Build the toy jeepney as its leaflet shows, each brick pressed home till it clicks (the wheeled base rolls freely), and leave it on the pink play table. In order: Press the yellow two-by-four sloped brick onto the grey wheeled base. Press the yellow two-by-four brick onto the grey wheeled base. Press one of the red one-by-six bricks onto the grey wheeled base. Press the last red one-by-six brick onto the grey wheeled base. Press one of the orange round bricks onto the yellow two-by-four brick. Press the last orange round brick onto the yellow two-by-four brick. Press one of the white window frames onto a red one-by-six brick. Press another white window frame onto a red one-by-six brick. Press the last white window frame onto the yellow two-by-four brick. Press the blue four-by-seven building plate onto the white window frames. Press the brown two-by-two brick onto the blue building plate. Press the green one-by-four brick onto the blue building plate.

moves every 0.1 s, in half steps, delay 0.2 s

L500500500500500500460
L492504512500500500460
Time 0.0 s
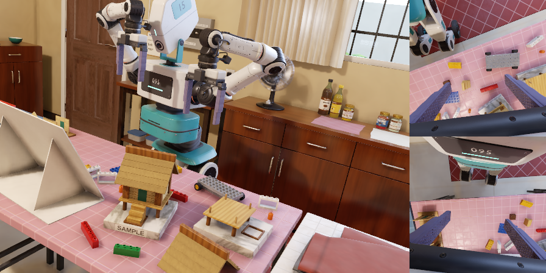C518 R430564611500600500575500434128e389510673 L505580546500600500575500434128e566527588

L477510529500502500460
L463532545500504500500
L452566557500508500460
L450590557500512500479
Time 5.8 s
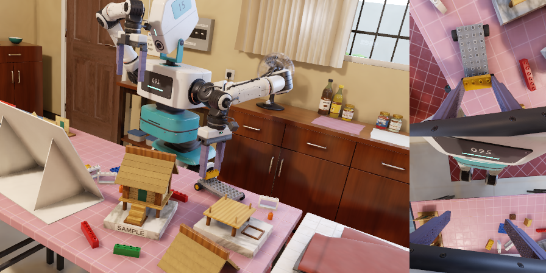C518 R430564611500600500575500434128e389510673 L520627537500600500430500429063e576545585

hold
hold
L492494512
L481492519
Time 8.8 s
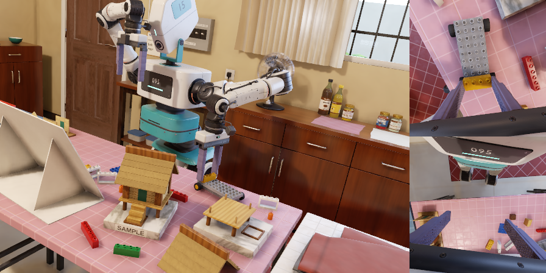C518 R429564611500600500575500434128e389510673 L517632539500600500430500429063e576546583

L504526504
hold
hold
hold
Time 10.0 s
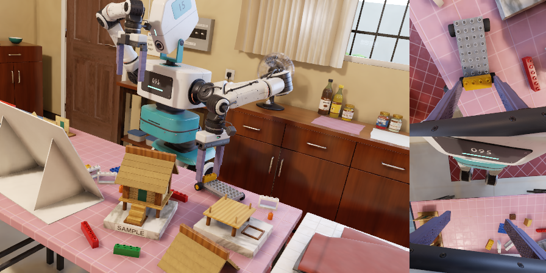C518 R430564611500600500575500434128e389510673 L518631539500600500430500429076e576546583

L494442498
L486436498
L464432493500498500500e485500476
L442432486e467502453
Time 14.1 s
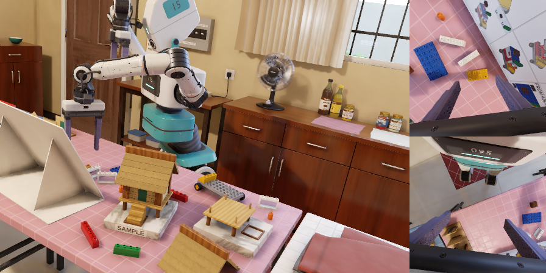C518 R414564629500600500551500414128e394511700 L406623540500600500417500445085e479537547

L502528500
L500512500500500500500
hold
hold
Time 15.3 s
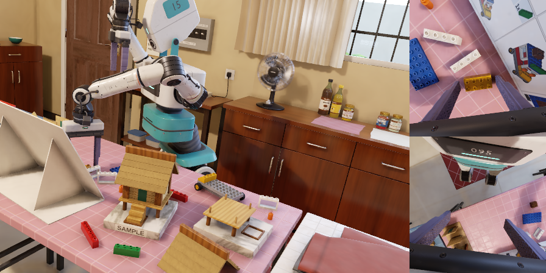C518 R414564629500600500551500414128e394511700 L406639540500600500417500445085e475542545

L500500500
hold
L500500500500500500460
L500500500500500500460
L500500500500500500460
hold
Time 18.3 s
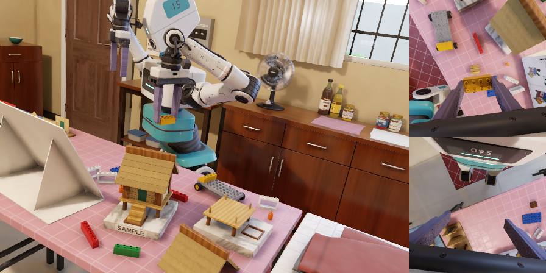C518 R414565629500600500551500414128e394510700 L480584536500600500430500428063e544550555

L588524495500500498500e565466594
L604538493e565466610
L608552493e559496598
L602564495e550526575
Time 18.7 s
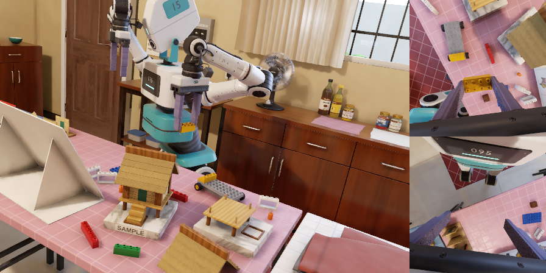C518 R414564629500600500551500414128e394511700 L503591535500600500430500428063e558545575

L586580495e540540557
L572594494e531544543
L550598495e523538533
L530594497
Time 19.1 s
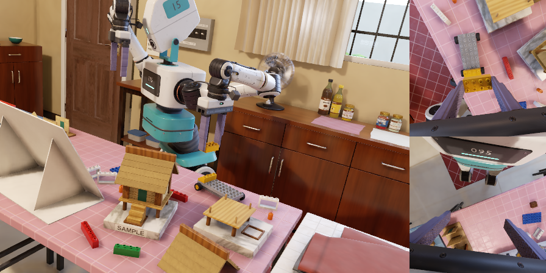C518 R414564629500600500551500414128e394511700 L519607534500600500430500429063e568553590

L514572500
L504546500
L500524500
hold
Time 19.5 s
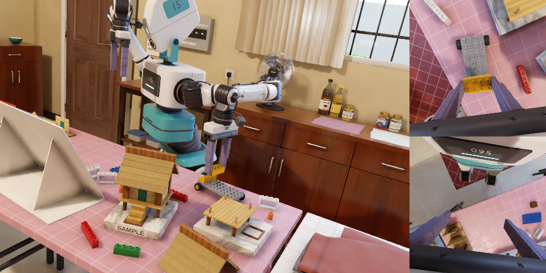C518 R414564629500600500551500414128e394511700 L523623534501600500430500429063e570557593

hold
hold
L504504496
L506508494
L502514496
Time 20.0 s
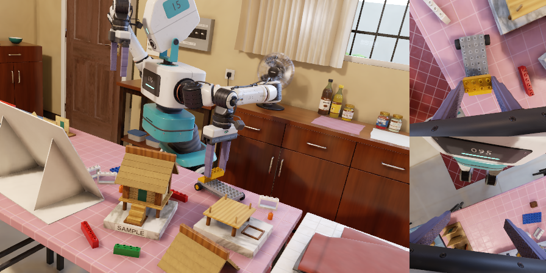C518 R414564629500600500551500414128e394511700 L523625534500600500430500429063e570557593

L500520498
L498520500
L498514502
L498508502
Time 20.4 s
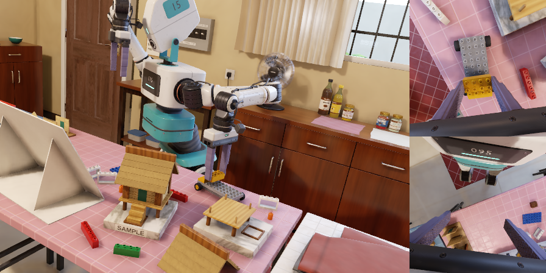C518 R414564629500600500551500414128e394511700 L524628533500600500430500429063e570558592

L498504500
L500502500
hold
hold
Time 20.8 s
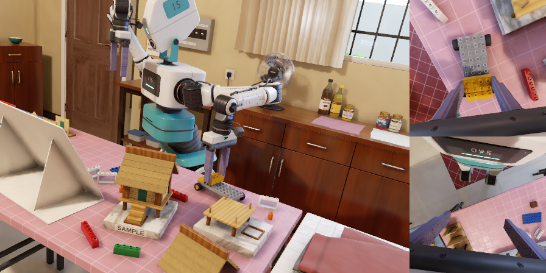C518 R414564629500600500551500414128e394511700 L524630533500600500430500429063e570558592

hold
L498502502
hold
L500502502
hold
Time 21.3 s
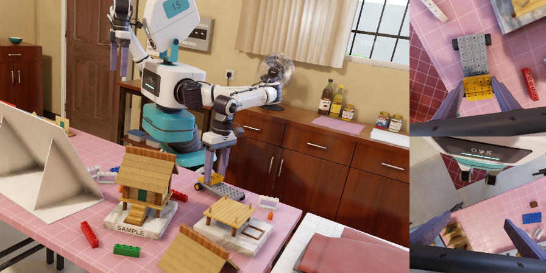C518 R414564629500600500551500414128e394511700 L523630533501600500430500429063e570558592

L500502500
L500504500
L500506500
L500506500
L500512502
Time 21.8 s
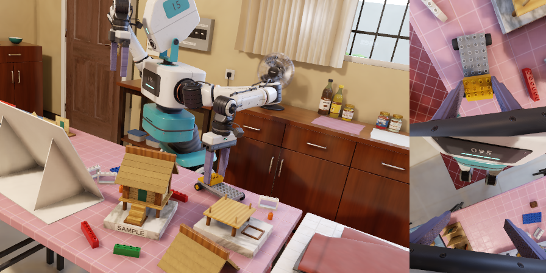C518 R414564629500600500551500414128e394510700 L523631534500600500430500429063e570558592

L500518502502500502500
L500524502
L502528502504500500500
hold
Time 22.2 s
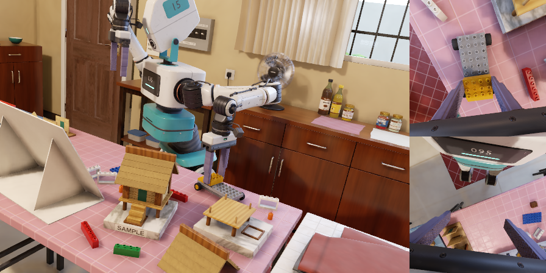C518 R413564629500600500551500414128e394510700 L523631534500600500430499429063e570558592

hold
hold
hold
hold
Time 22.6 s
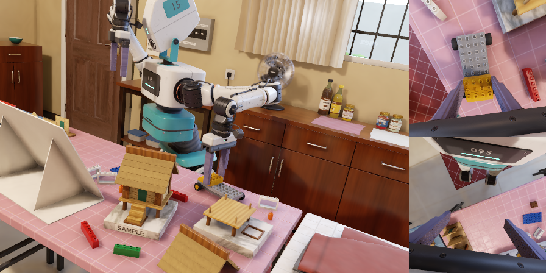C518 R413565629500600500551500414128e394510700 L523632534500600500430500429063e570558592

L500512502502500500500
L500504500502500500513
L502502498
hold
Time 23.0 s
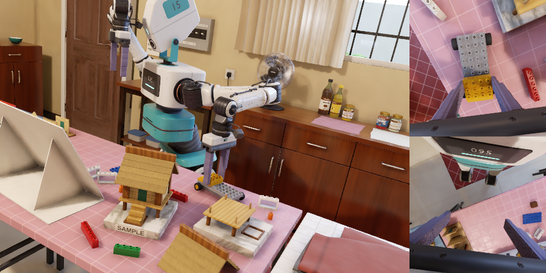C518 R414565629500600500551500414128e394511700 L523632534500600500430500429063e570558592

hold
hold
hold
hold
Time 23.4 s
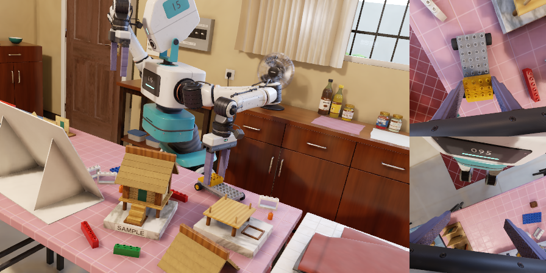C518 R414564629500600500551500414128e394511700 L524632533500600500430500429063e570558592

hold
L500500500500500500500
hold
L500496500
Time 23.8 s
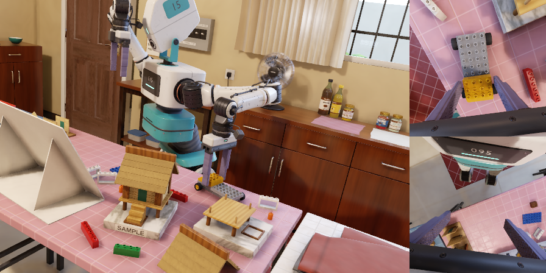C518 R414564629500600500551500414128e394511700 L524632534500600500430500429076e570558592

L500478500
L496458498500500498461e500498498
L482456489496498496500
L461464477492494492500
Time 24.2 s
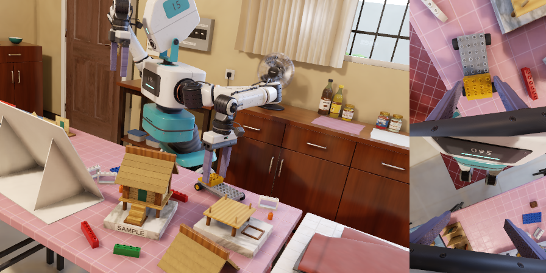C518 R414564629500600500551500414128e394511700 L523627533500600500430500429076e570558592

L439476462485488482500
L423488452477482473500
L417498448475478467500
L417508448475478467500e406528363
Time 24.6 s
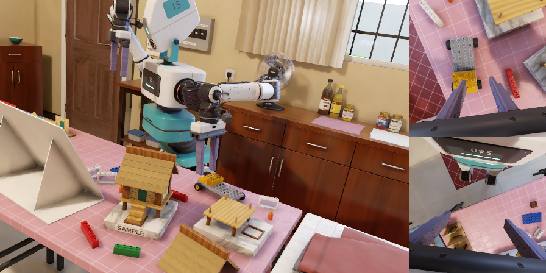C518 R414564629500600500551500414128e394510700 L511621526514598489437501423036e563554576

L425524454477482471500e400560377
L437534462483486477500e409574405
L461536477490492490500
L482532491
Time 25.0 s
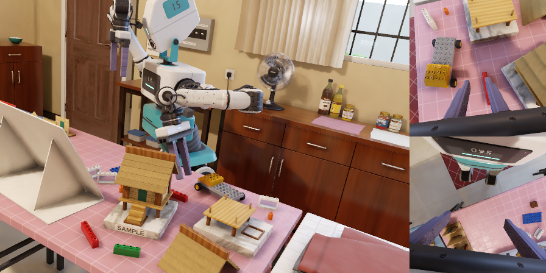C518 R414564629500600500551500414128e394510700 L495625515538590478449501414037e542565549

L496518498498502500500
L500506500
hold
hold
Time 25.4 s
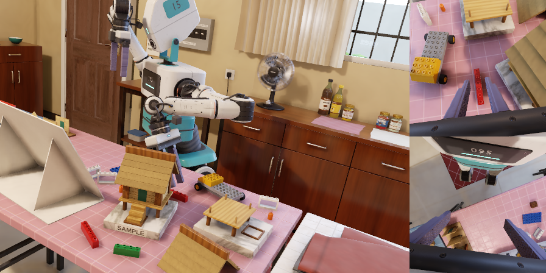C518 R414564629500600500551500414128e394510700 L492630514539589477449500414037e539567547

L500514500
L500528500
L500532502
L500530502
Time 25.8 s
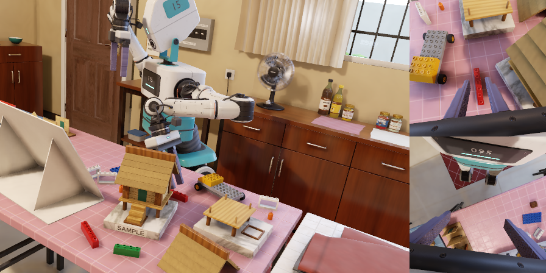C518 R414564629500600500551500414128e394510700 L492633514539589477449500414037e539567547

L500522500
L500514500
L500508500
hold
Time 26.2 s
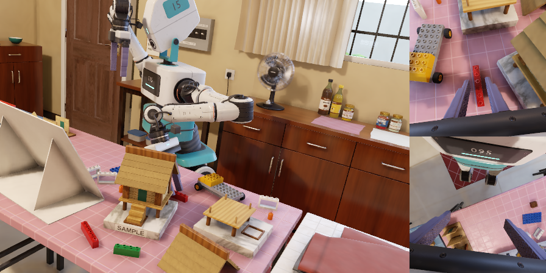C518 R414564629500600500551500414128e394510700 L492638514539589477449500414037e538568547

hold
hold
L500500500500500500464
hold
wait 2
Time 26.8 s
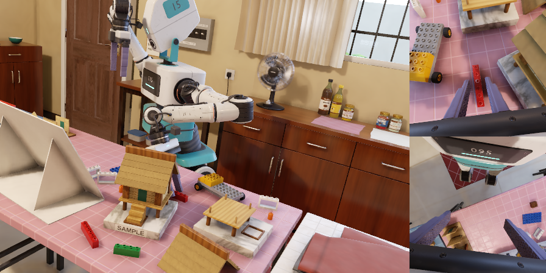C518 R414564629500600500551500414128e394510700 L492638514539589477449500414026e538568547

hold
hold
L504482500
L510452502500502500500
L536434503500508500500
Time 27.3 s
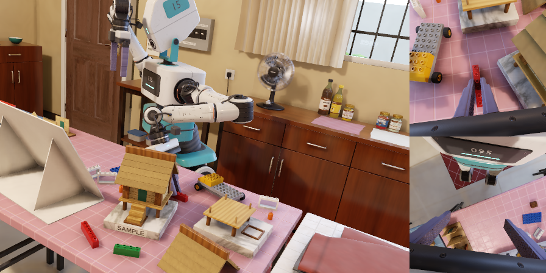C518 R414564629500600500551500414128e394510700 L493638514539589477449500414015e539567547

L574432504500514500500
L602442507500520500500e585422601
L614456509500522500500e585436621
L614474507502520500500e572454624
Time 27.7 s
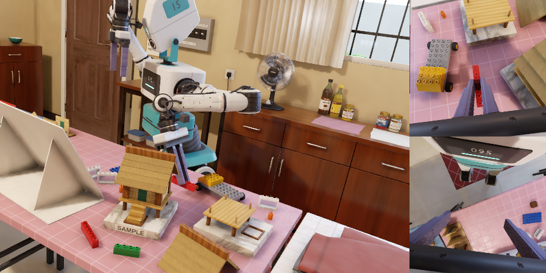C518 R414565629500600500551500414128e394511700 L504624515537589473442499419015e552554562

L606492507502516498500e555472612
L580508506500512498500
L544520503
L516522500
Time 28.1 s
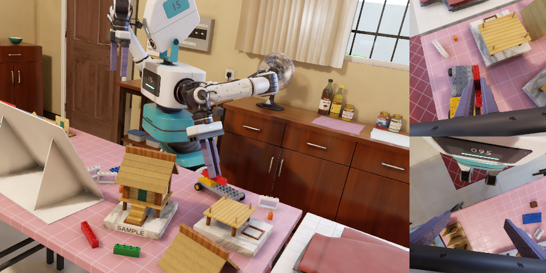C518 R414564629500600500551500414128e394511700 L528620517533589468431500428015e565547586

hold
L500502500
hold
hold
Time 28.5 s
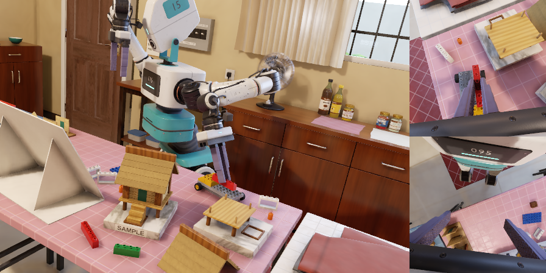C518 R414564629500600500551500414128e394511700 L532623517533589468430500429015e565547587

L502504498
L504508496
L504516496
L500520498
L498518502500500502500
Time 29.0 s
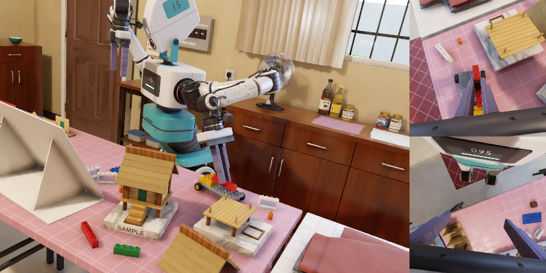C518 R414564629500600500551500414128e394511700 L532624517533589468430500429015e565547586

L498514502
L498508502
L498506502
hold
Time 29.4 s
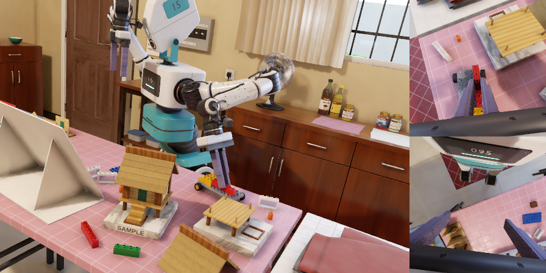C518 R414564629500600500551500414128e394511700 L532628517532589468430500429015e565548586

hold
hold
L500502500
hold
L500504500
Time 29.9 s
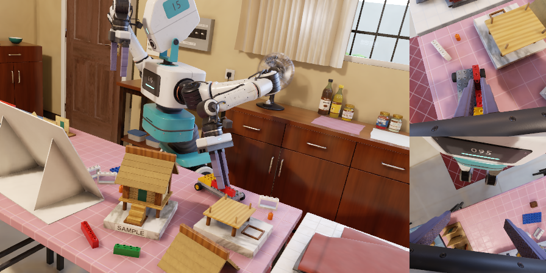C518 R414564629500600500551500414128e394511700 L532629517532589468430500429015e565548586

L500504500
L500504500
L500508500
L500512500
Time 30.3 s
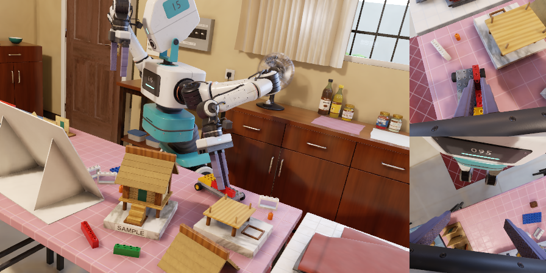C518 R414564629500600500551500414128e394511700 L532629517532589468430499429015e565548585

L500518502502500498500
L500524504
L500526504504502500500
L500524504
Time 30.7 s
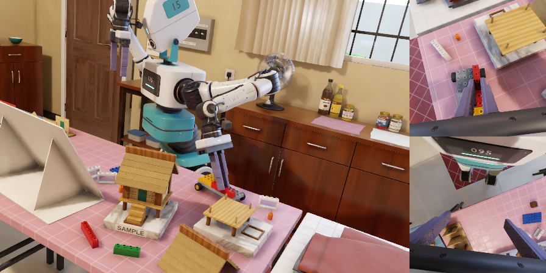C518 R413565629500600500551500414128e394510700 L532630517534588467430500429015e564548585

hold
hold
R484490514500506500460 L500514502504500502500e504508500
R465482533500514500460 L502504500504500502513
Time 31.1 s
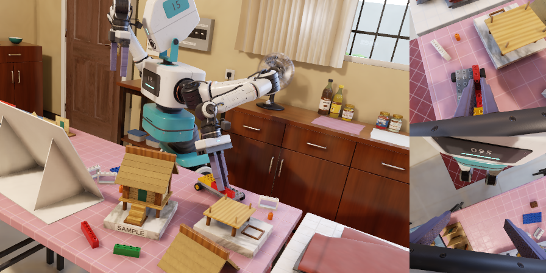C518 R413564630500600500550500414128e394511700 L532630517534588467430500429015e564547584

R451486549500532500460 L502502500
R442496556502550500460
R444502556502560500460e498496564
R448504553500564500460e504496560
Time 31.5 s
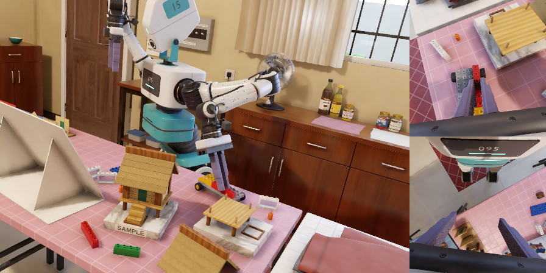C518 R401562641500600500523500403082e391511711 L532630517533589468430500429028e565548585

R451504551500564502465e504498554
R453504549502564502500e507500548 L498496500
R457506545502566500500e509500542 L498478500
R457506543500566500500 L498458500
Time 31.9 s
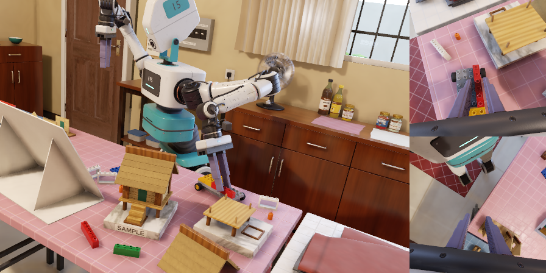C518 R392563650500600500479500402036e392511724 L532630517533589468430500429028e565548585

R457506543500566500500e493512538 L484452510500500502500
R459506541502566500500e487516534 L463458521502500502500
R459508541502566500500e485520532 L433470536506500506500
R459508541500566502500e491518534 L409482549512500510500
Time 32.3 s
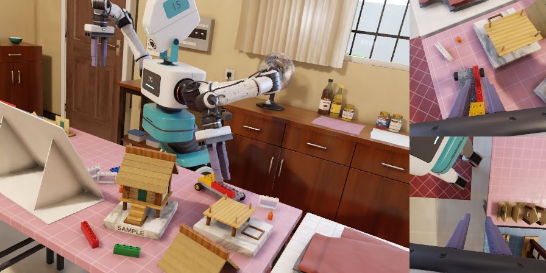C518 R382564660500600500433500425036e391513733 L528620519532589468430500429028e565547586

R459508541500568502500e493518532 L398488555514500512500
R461506541500568500500e491518530 L396492557516500514500
R459508541502566500500e487522528 L396496557519500519500
R457508541502566500500e487524528 L396498557519500519500
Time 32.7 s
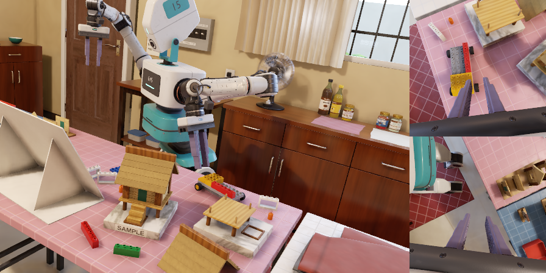C518 R372566670500600500403500475036e389517740 L503617532522595478430500429028e560550574

R457510543500566500500e493520528 L394500557519500519500
R457510543500566500500e491526530 L394502559519500519500
R455510547500566502500e491524528 L394502559518498517500
R453512549502564502500e491526528 L396502557516498514500
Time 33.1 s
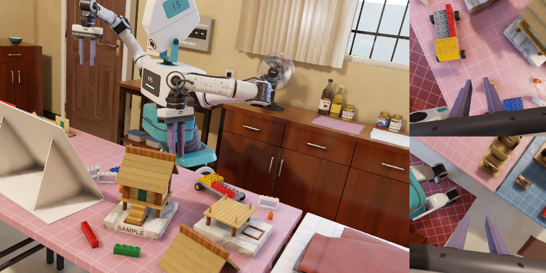C518 R362569680501600500403501526036e386523746 L480617545508599492430500429028e551557559

R449514551500562500500e489530526 L404502551512500512500
R444516554500560500500 L417502544508500508500
R444520556502550500500 L439500532504500504500
R448520553502536500500 L461500521
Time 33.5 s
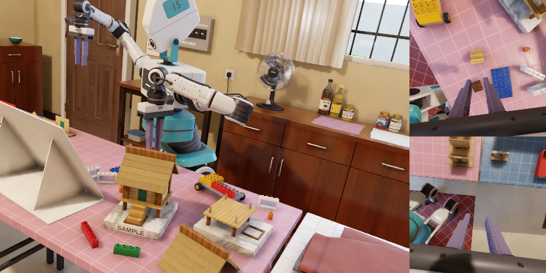C518 R352571690500600499423501563036e384529753 L462617555501600499430500428028e531574542

R463520539500520502500 L482502509
R477520525e490526514 L496502502
R490510512e490520506
R496504504
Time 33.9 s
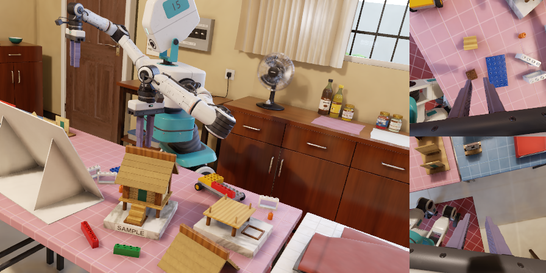C518 R343576699500600499435500576036e383535757 L457617558501600499430500428028e522580539

hold
hold
B499500500
B491500500
B476500500
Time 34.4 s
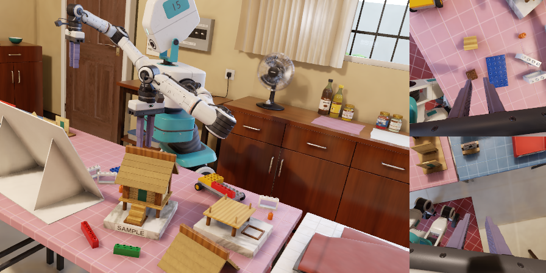C518 R343576699500600500435500576036e383536757 L457617558501600500430500429028e523580539

R504496500500500500500 L502498502500500502500 B461500500
R504496502 B451500500
B450500500
B458500500
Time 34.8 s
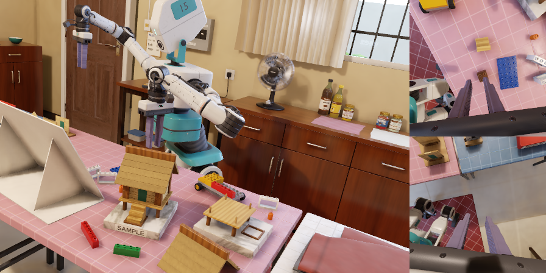C518 R358576708500600500435500576036e396535765 L472617567500600500430500429028e536580547

B471500500
B488500500
B499500503
B502500509
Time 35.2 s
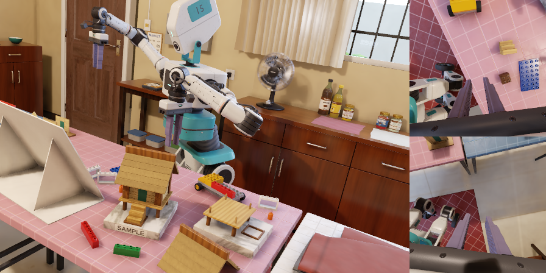C518 R368576714500600500435500576036e408536772 L482617573499600499430499429028e548579554

B501500516
B500500523
R500500498 L502500500 B500500530
B500500537
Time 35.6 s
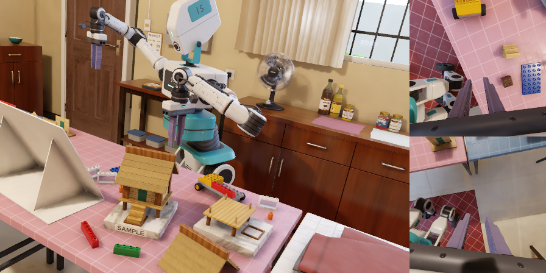C518 R366576707500600500431500573036e403535767 L486617571500600500433500425028e554579556

B500500543
B499500548
R500500498 B499500554
L502500500 B500500559
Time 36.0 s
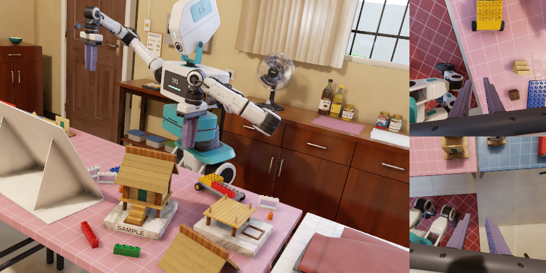C518 R364576689500600500423500563036e393535753 L501617570500600500444500417028e570579564

B500500564
B500500568
B500500571
B500500574
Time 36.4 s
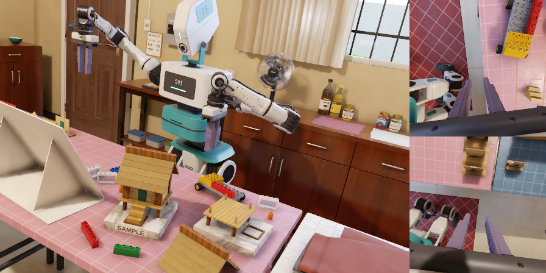C518 R367576658500600500410500544036e382535730 L527617573500600500464500407028e593579580

B500500577
B500500580
L502500500 B500500581
B500500582
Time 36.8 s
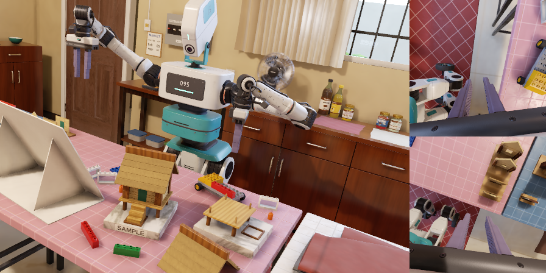C518 R376576630500600500403500525036e375535701 L550617581500600500484500401028e615579605

B500500582
B500500582
B500500581
B500500579
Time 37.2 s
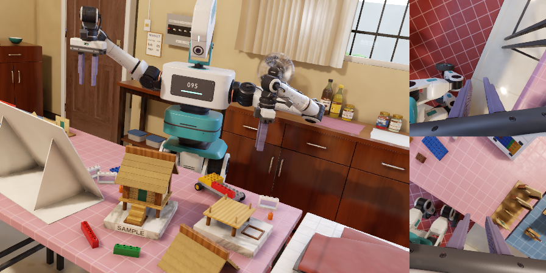C518 R394576600500600500400500499036e375535668 L575617597500600500510500400028e632579637

B500500576
B500500574
B500500571
B500500567
